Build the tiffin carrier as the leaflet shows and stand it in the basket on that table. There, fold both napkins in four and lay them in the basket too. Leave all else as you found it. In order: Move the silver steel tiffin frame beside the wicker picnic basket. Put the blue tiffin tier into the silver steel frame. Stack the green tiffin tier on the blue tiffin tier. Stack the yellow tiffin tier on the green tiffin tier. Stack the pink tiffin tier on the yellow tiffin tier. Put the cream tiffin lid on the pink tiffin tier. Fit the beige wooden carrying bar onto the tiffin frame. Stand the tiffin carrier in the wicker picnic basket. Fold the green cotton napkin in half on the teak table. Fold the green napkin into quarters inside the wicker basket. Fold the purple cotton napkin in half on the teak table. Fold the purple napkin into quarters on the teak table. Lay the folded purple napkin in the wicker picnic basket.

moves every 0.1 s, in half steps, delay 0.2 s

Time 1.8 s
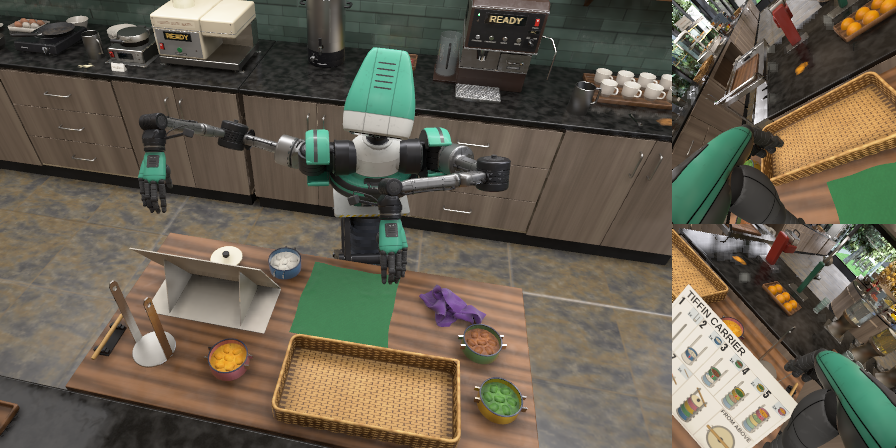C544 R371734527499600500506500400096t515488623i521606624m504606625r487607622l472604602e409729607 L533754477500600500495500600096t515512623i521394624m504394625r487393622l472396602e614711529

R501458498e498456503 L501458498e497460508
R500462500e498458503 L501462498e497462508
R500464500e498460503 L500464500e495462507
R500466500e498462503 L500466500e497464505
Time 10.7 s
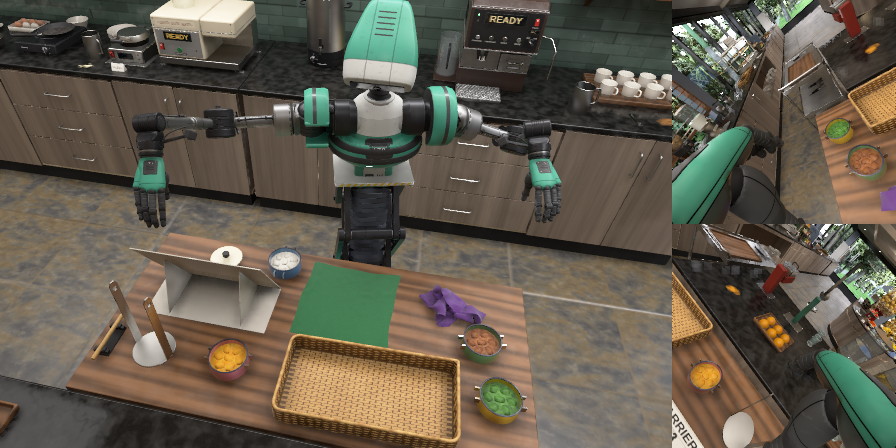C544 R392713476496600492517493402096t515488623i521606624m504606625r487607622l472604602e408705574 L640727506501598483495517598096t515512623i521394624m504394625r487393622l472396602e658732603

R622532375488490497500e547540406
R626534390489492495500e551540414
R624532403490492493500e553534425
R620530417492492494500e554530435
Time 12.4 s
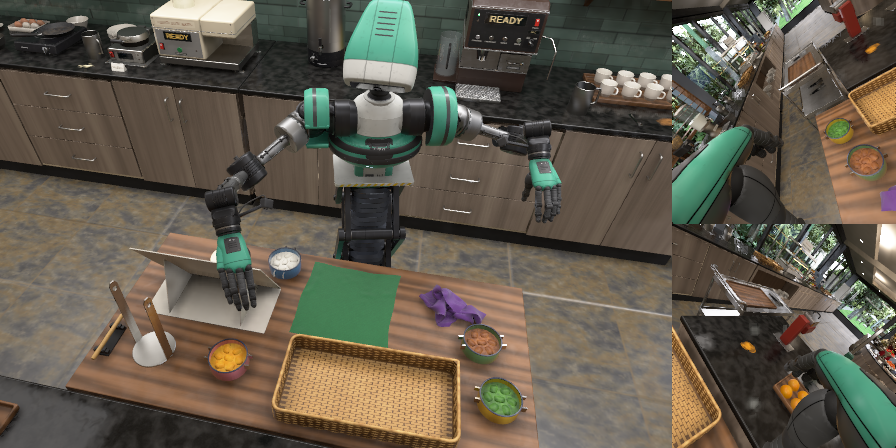C544 R448729431507597479529478407096t515489623i521604625m504605625r488605622l472603603e432722540 L640729505501598483495517598096t515512623i521394624m504394625r487393622l472396602e657735605

R498590499t500512500i500489500m500488500r500488500l500496502 L500576500
R497584501t500513500i500488500m500488500r500488500l501493503 L500572500
R499568502t500514500i500488500m500488500r500488500l501488503 L500558500e483520525
R500548500t500513500i500488500m500488500r500488500l500484502 L500542500
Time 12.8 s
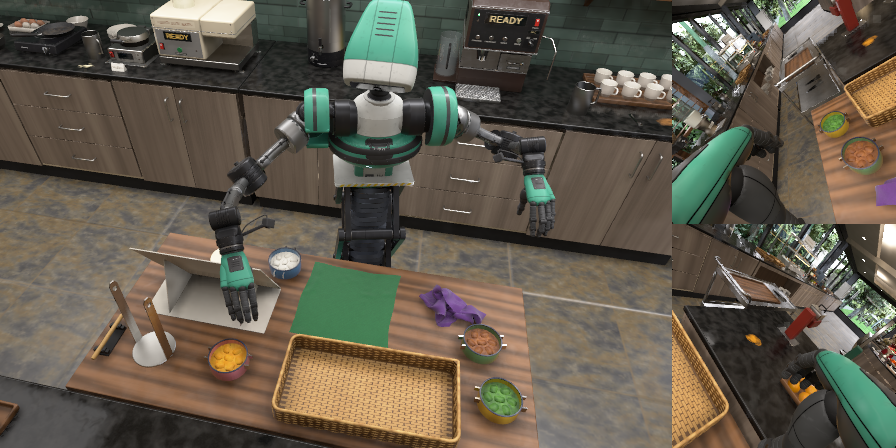C544 R447747430507597479529478407069t515504624i521588625m504589625r488589622l472596607e431730543 L640744505501599483495517598096t515512623i521394624m504394625r487393622l472396602e652743610

R500524500t500511500i500489500m500488500r500488500l500487500 L500520500
Rt500507500i500495500m500495500r500495500l500490500
Rt500502500i500496500m500495500r500496500l500496500
Rt500502500m500498500l500497500
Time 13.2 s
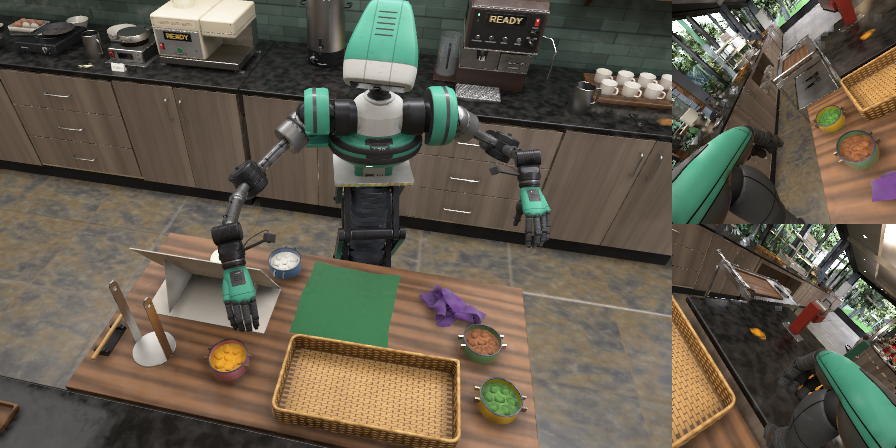C544 R447755430507597479530477407039t515520624i521574626m504574625r488574622l473578609e432732544 L640751505501598483495517598096t515512623i521394624m504394625r487393622l472396602e651745612

Rt500505499i500495499m500497499
Rt500501500i500499500m500499500 B499499501
B496497502
B494494504
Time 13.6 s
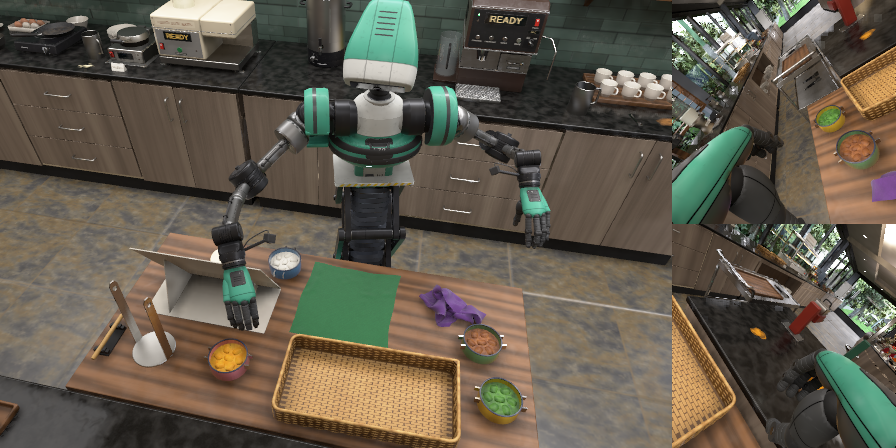C544 R447755430507597479530478407031t515524624i521569625m504571625r488572622l473574609e432732544 L640751505501598483495517598096t515512623i521394624m504394625r487393622l472396602e651745613

Ri500501500 B491491505
R498498503500502500500 B489489506
B486487508
B484484510
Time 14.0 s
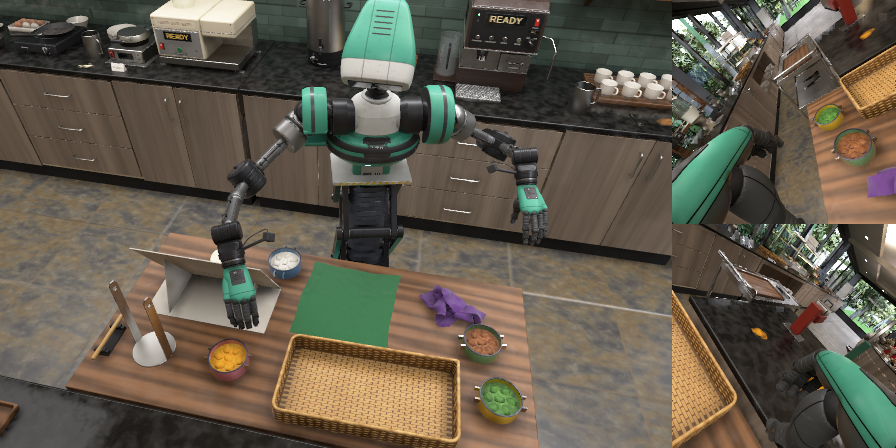C544 R446755432507597479530478407034t515522624i521571625m504571625r488572622l473574609e429732546 L638751510501599483494517598096t515512623i521394624m504394625r487393622l472396602e647745617

B481481511
B478479512
B476478514
B474475515
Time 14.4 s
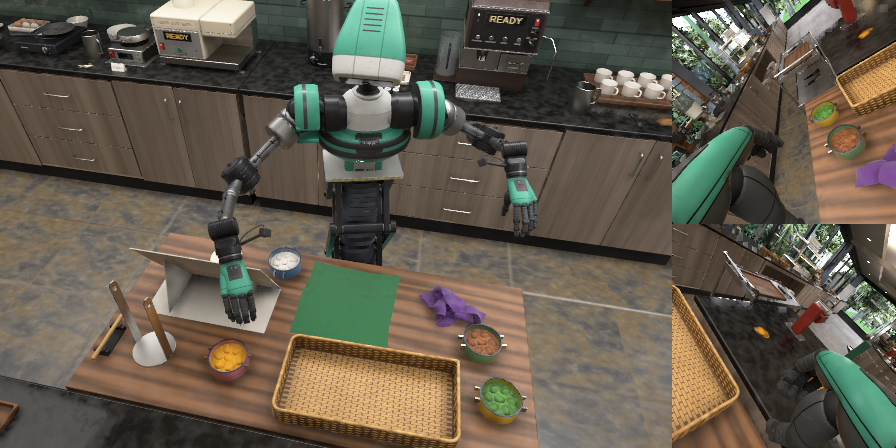C544 R444755437508598479533478408034t515522624i521571625m504571625r488572622l473574609e423732550 L633752521502599483490517598096t515512623i521394624m504394625r487393622l472396602e638745628

B472473516
B470471518
B469470519
B467467520
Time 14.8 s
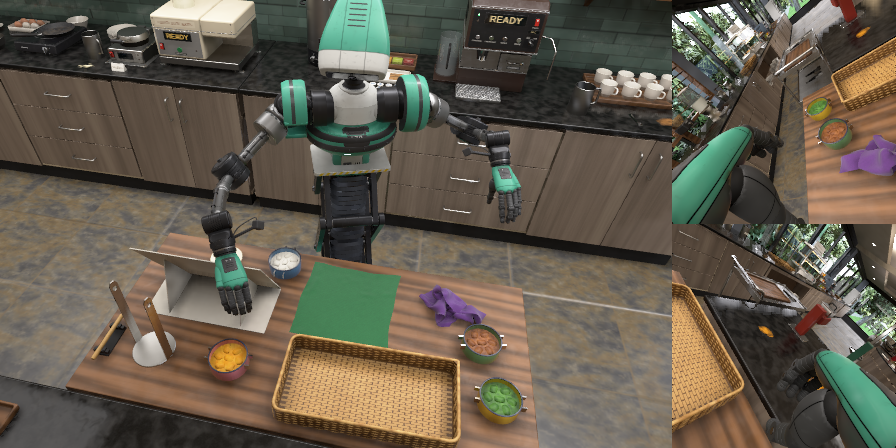C544 R440755444509597480537478410034t515522624i521571625m504571625r488572622l473574609e413732556 L625751536503598483486517597096t515512623i521394624m504394625r487393622l472396602e625745644

B465466520
B464464521
B463463522
B461462523
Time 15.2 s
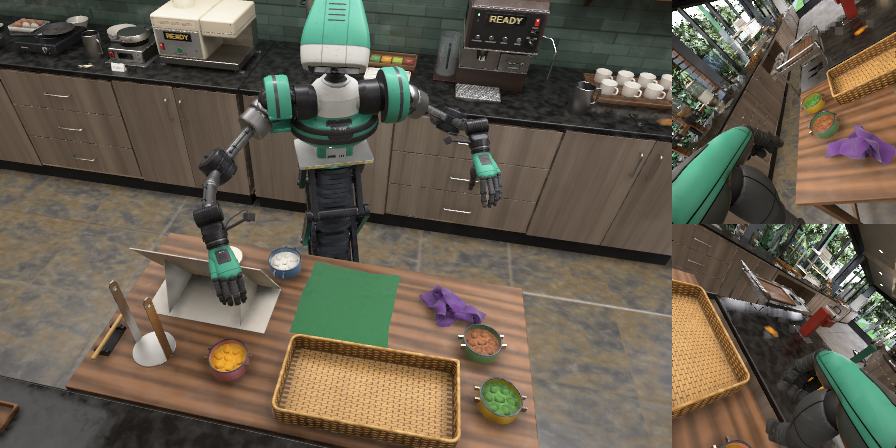C544 R434755452510597480542478412034t515522624i521571625m504571625r488572622l473574609e401732562 L613751555504598483480517596096t515512623i521394624m504394625r487393622l472396602e608745663

B460461524
B460460524
B459459524
B458459525
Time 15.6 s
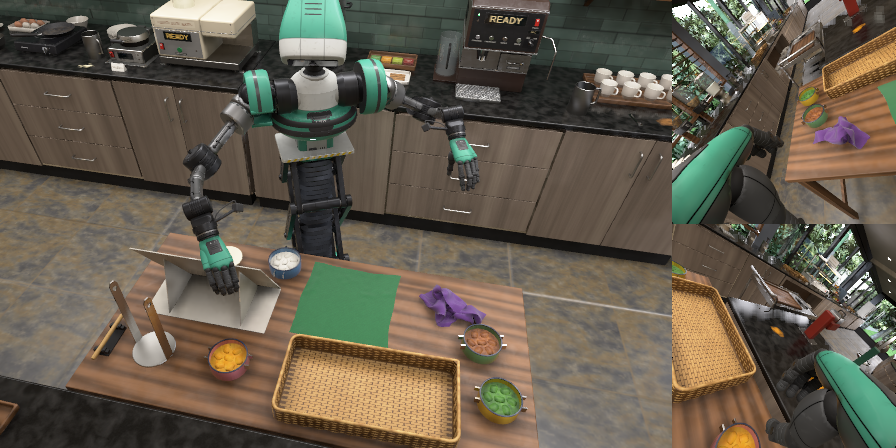C544 R428755461511597481548478415034t515522624i521571625m504571625r488572622l473574609e387732569 L599751576505598483474517595096t515512623i521394624m504394625r487393622l472396602e586745683

B458459525
B458459525
B458458525
B458458525
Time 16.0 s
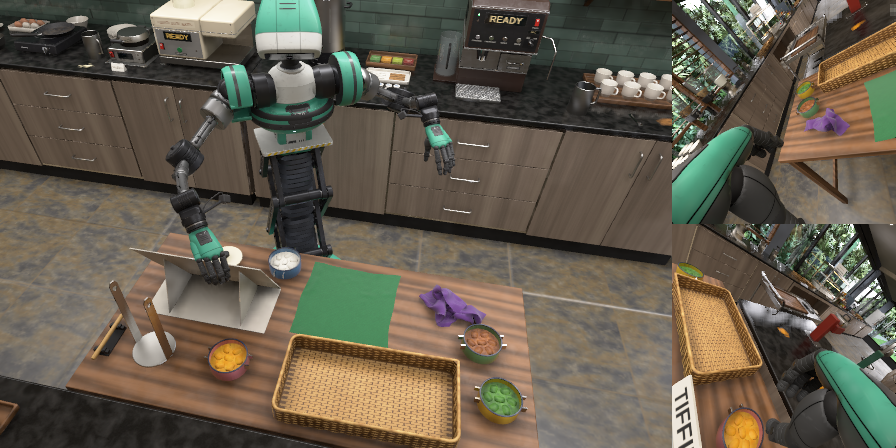C544 R419755470513597482554478419034t515522624i521571625m504571625r488572622l473574609e371732575 L582751598506598484467517593096t515512623i521394624m504394625r487393622l472396602e562745703

B458459525
B458459525
B459459524
B460460523
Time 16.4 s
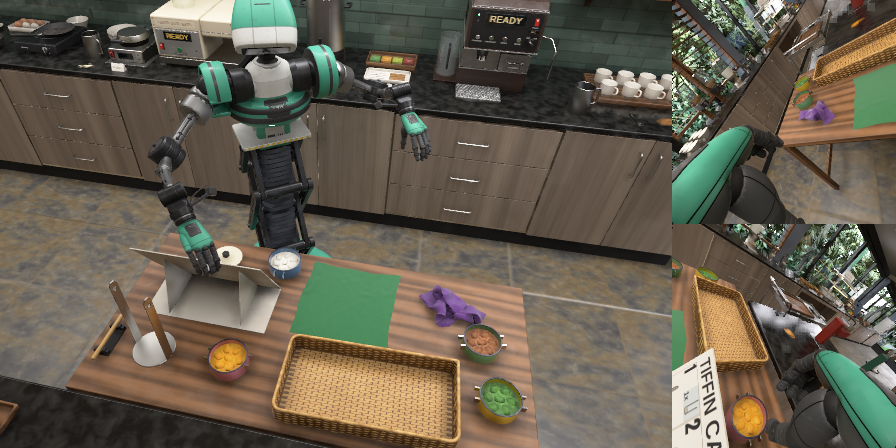C544 R411755478514597483560478423034t515522624i521571625m504571625r488572622l473574609e355732579 L564751618507598484460517590096t515512623i521394624m504394625r487393622l472396602e536745721

B461462523
B462463523
B463464522
B464465521
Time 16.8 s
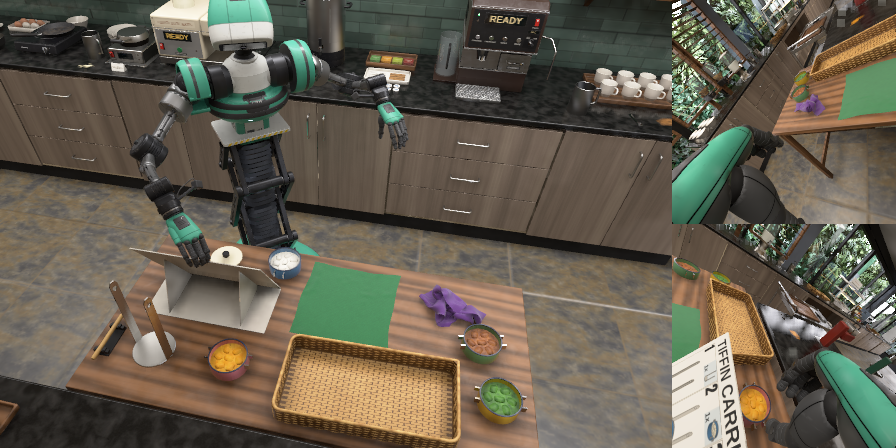C544 R402755486515597484565478428034t515522624i521571625m504571625r488572622l473574609e340732583 L545751635508598485454517587096t515512623i521394624m504394625r487393622l472396602e510745736

B466467520
B468468519
B469470518
B471472517
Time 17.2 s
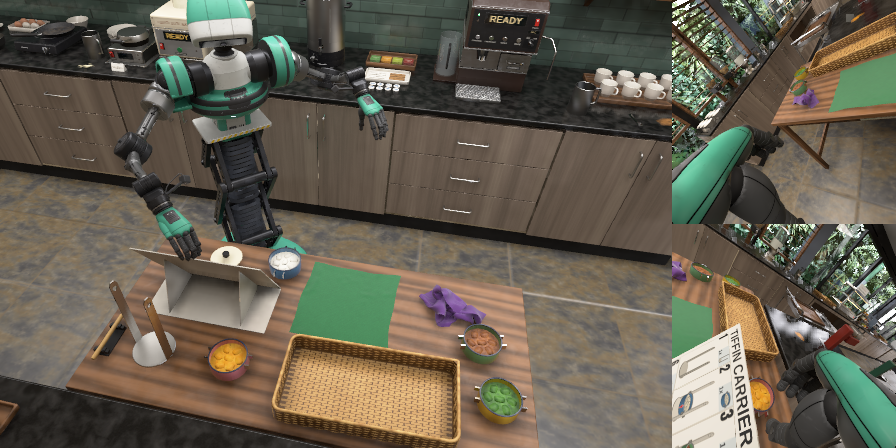C544 R394755492516597484569478432034t515522624i521571625m504571625r488572622l473574609e326732585 L528751649509598485449518584096t515512623i521394624m504394625r487393622l472396602e487745748

B473474516
B475476515
B477478513
B480480512
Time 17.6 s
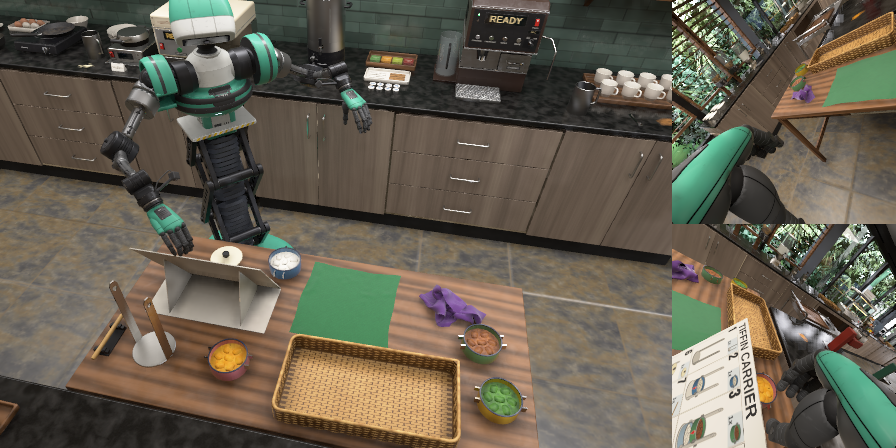C544 R388755496517597485573478435034t515522624i521571625m504571625r488572622l473574609e316732586 L514751660510598486445517582096t515512623i521394624m504394625r487393622l472396602e469745757

B482483510
B485486509
B487488507
B490490506
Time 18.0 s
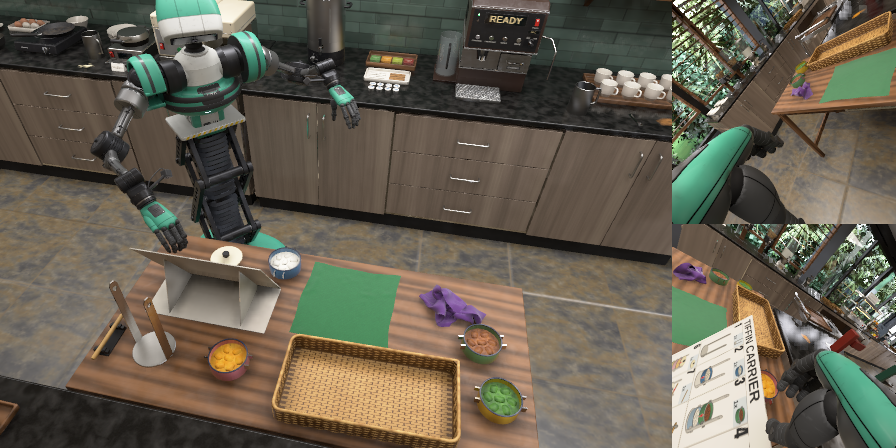C544 R383755499517597486574478437034t515522624i521571625m504571625r488572622l473574609e308732586 L504751666510598486443517580096t515512623i521394624m504394625r487393622l472396602e456745762

B492493505
B495495503
hold
B499497501
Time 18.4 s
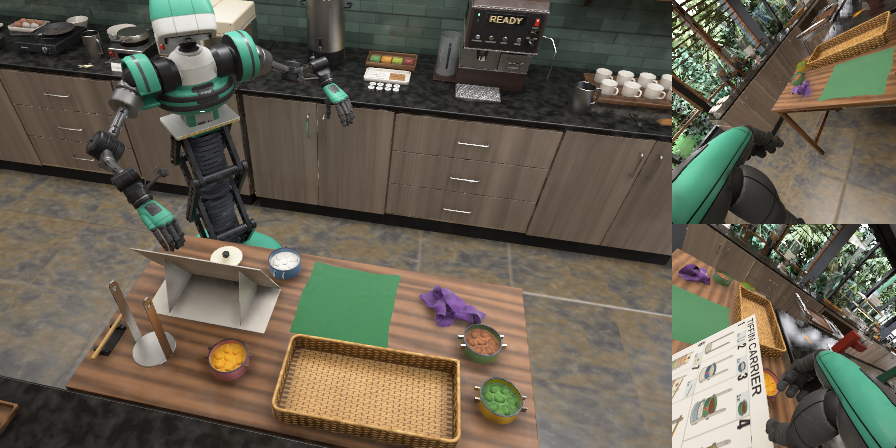C544 R381755500518597486575478438034t515522624i521571625m504571625r488572622l473574609e305732586 L500751669511598486441517579096t515512623i521394624m504394625r487393622l472396602e450745764

B498492503
B497485505
L494496498 B496478507
B494471510
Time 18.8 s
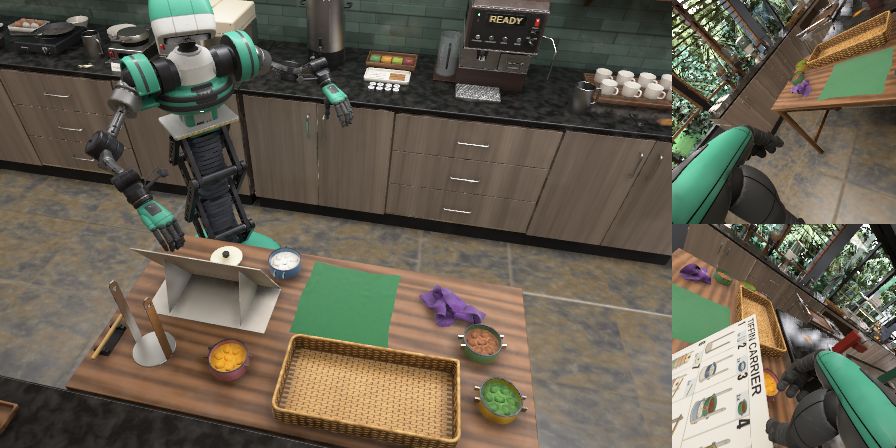C544 R381755499517598486576478439034t515522624i521571625m504571625r488572622l473574609e303732584 L498752669510599486441517579096t515512623i521394624m504394625r487393622l472396602e446745763

B492465512
B492460513
B491456515
B490452517
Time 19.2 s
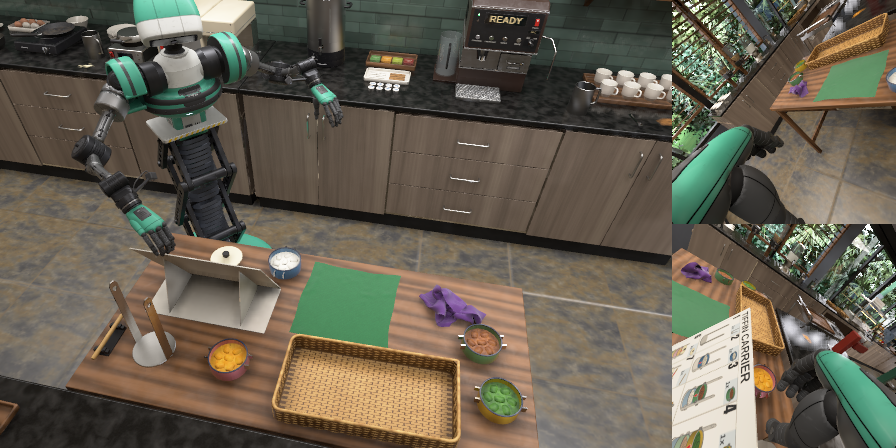C544 R373755494518597487578478441034t515522624i521571625m504571625r488572622l473574609e293732577 L485751667511598486438517577096t515512623i521394624m504394625r487393622l472396602e431745760

B489449517
B489447517
B489446518
B489446519
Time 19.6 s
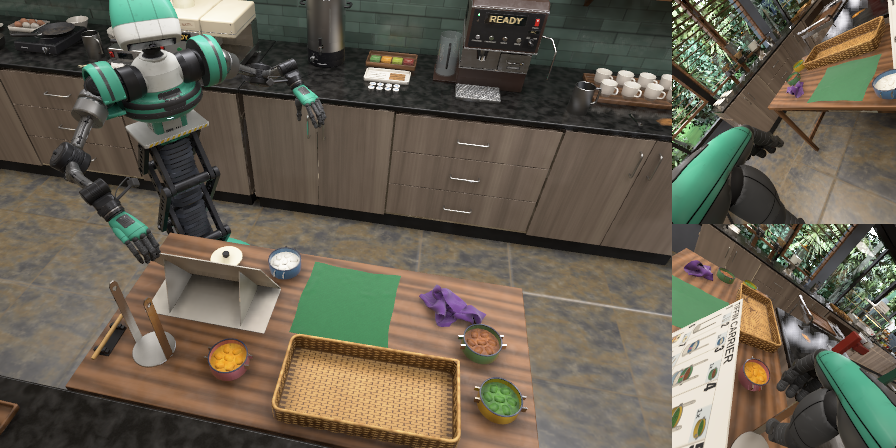C544 R363755486519597488581478445034t515522624i521571625m504571625r488572622l473574609e280732565 L467751664512598487435517574096t515512623i521394624m504394625r487393622l472396602e408745755

B489447518
B489450517
B490453516
B491456515
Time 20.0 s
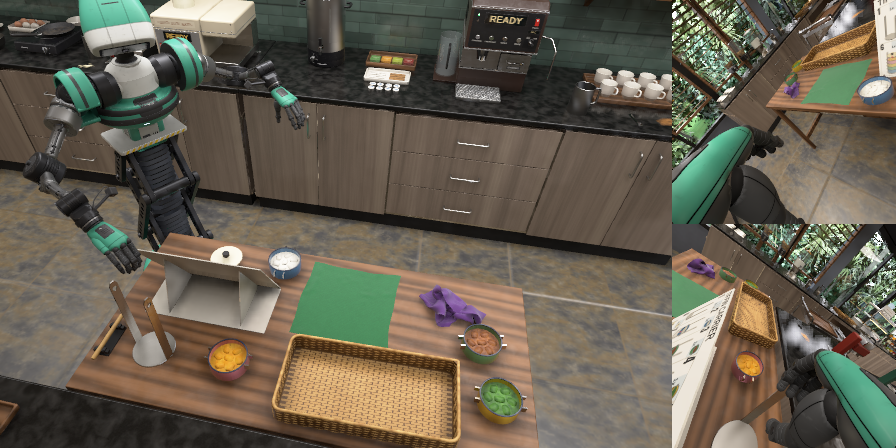C544 R353755476519597489583478449034t515522624i521571625m504571625r488572622l473574609e266732551 L447751660512598488431517570096t515512623i521394624m504394625r487393622l472396602e384745747

B492460513
B493466511
B494473509
B495479507
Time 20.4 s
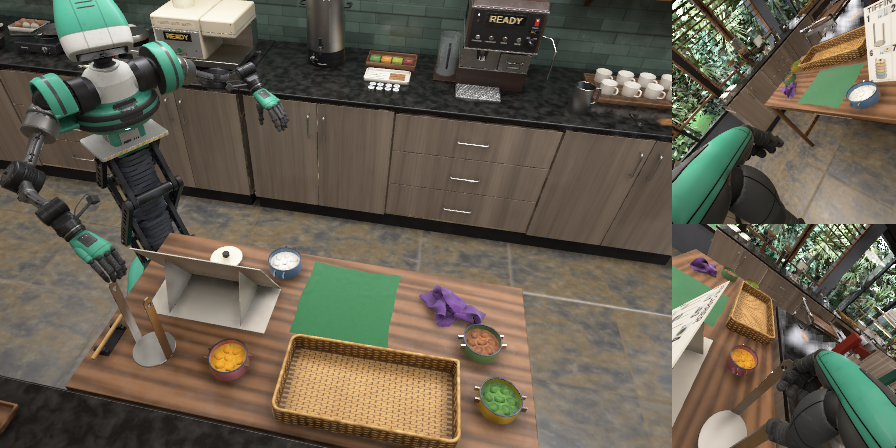C544 R346755469520597490585478453034t515522624i521571625m504571625r488572622l473574609e256732540 L433751656513598488428517567096t515512623i521394624m504394625r487393622l472396602e367745741

B497486505
B499493503
hold
hold
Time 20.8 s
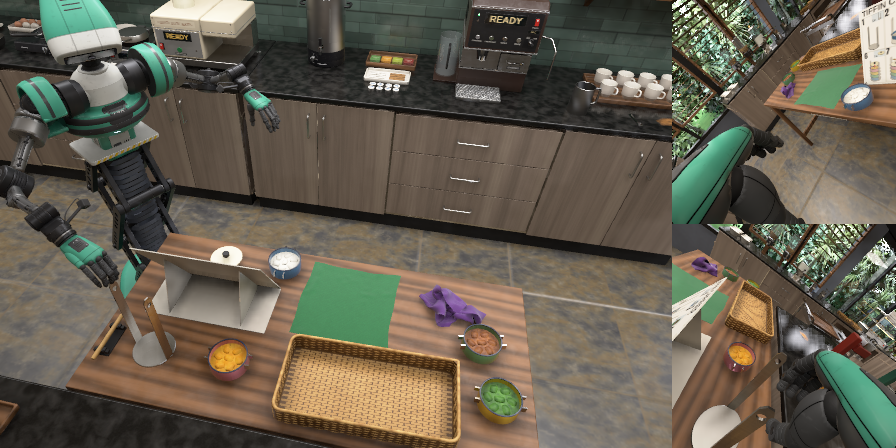C544 R343755466520597490586477454034t515522624i521571625m504571625r488572622l473574609e252732536 L427751655513598489427517566096t515512623i521394624m504394625r487393622l472396602e360745739

hold
hold
hold
R500514493500498500500
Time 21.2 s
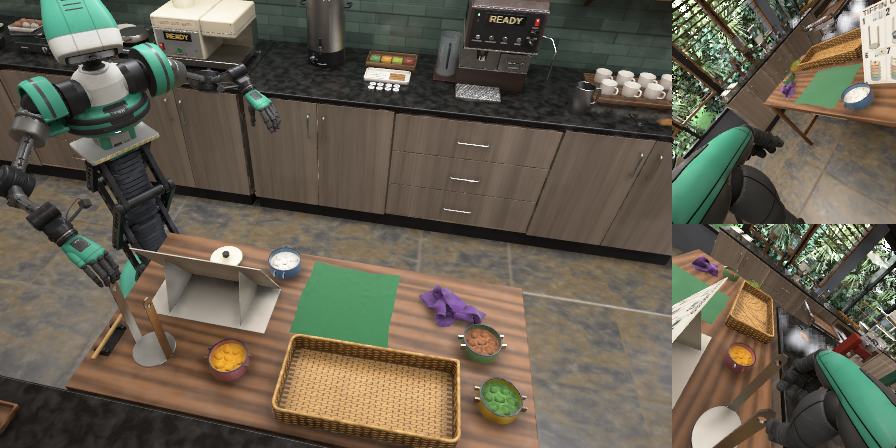C544 R344755466520597490586478454034t515522624i521571625m504571625r488572622l473574609e252732536 L428751655513598488427517566096t515512623i521394624m504394625r487393622l472396602e360745739

R505530489500496500500
R506540492
R504542498
R500544500
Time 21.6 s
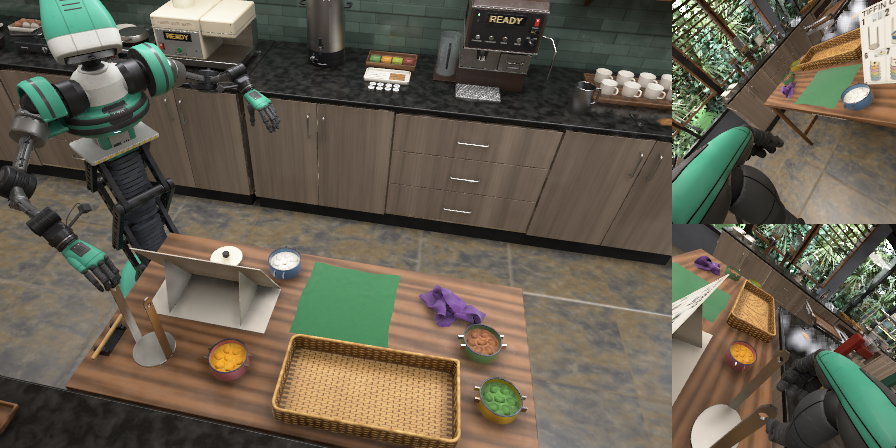C544 R345760465520598490587478456034t515522624i521571625m504571625r488572622l473574609e254733536 L428751655513598488427517566096t515512623i521394624m504394625r487393622l472396602e360745739

R497544501
R497542501
R500536500
R500522500
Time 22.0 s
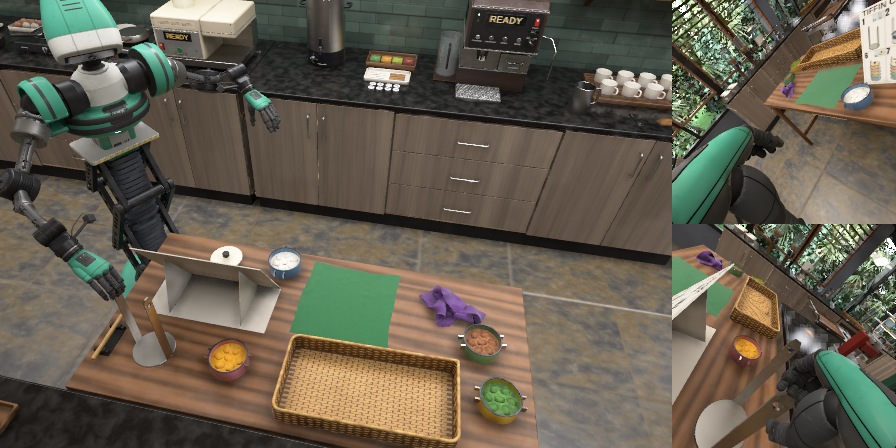C544 R344769465520597490587478456034t515522624i521571625m504571625r488572622l473574609e254736538 L428751655513598488427517566096t515512623i521394624m504394625r487393622l472396602e360745739

hold
hold
hold
R500500500
Rt500503500i500497500m500497500r500497500l500497500
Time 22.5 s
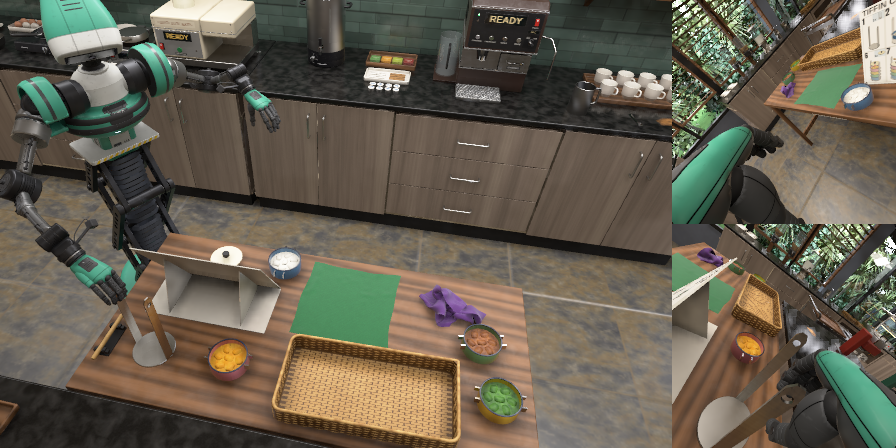C544 R344772465520597490587478456034t515522624i521571625m504571625r488572622l473574609e255737538 L428751655513598488427517566096t515512623i521394624m504394625r487393622l472396602e360745739

Rt500505500i500495500m500495500r500495500l500495500
Ri500495500m500495500r500495500l500495500
Rt500504500i500495500m500495500r500495500l500495500
Rt500504500i500495500m500495500r500495500l500495500
Rt500504500i500495500m500495500r500495500l500495500
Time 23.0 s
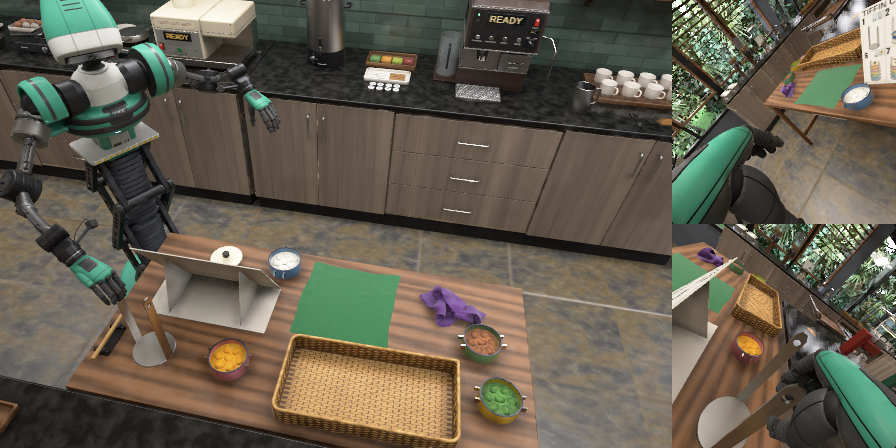C544 R345772465520597490587478456025t515527624i521566625m504566625r488567622l473569609e255737538 L428751655513598488427517566096t515512623i521394624m504394625r487393622l472396602e360745739

Rt500504500i500495500m500495500r500495500l500495500
Rt500504500i500495500m500495500r500495500l500495500
Rt500504500i500495500m500495500r500495500l500495500
Rt500504500i500494500m500495500r500495500l500495500
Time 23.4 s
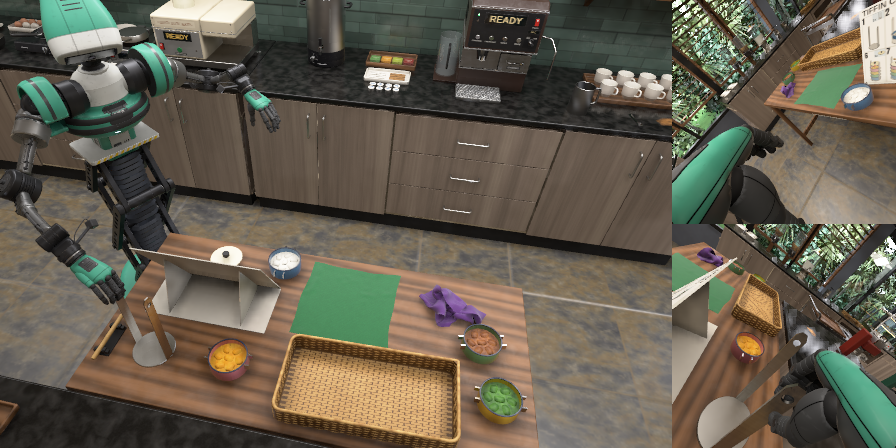C544 R345772465520597490587478456014t515531624i521560626m504560625r488561622l472563609e255737538 L428751655513598488427517566096t515512623i521394624m504394625r487393622l472396602e360745739

Rt500504500i500494500m500495500r500495500l500495500
Rt500505500i500494500m500495500r500494500l500495500
Rt500503499i500498499m500499499r500493500l500494500
Rt501515494i499492496m500497498
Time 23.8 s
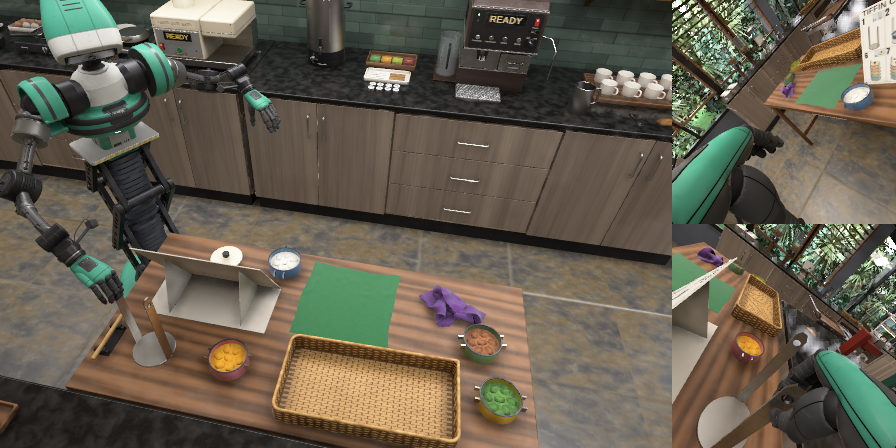C544 R344772465520597490587478456003t515535625i521554626m504554626r488555622l472556609e255737538 L428751655513598488427517566096t515512623i521394624m504394625r487393622l472396602e360745739

Rt503529486i499486492m500494496
Rt505537479i498480489m501490494
Rt505534480
Rt504534481i497478489m501489494r500499500l500499500
